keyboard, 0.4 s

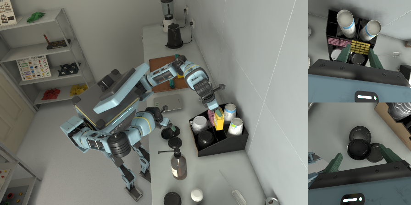R -80 1077 867, 29 94 19, 85 -16 -51, 110. L 226 875 786, 43 90 3, 9 -1 -100, 53. Base. Camera 1165, -10 69 72, 99 15 0

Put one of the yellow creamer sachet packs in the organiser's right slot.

L> d1 f27 x2
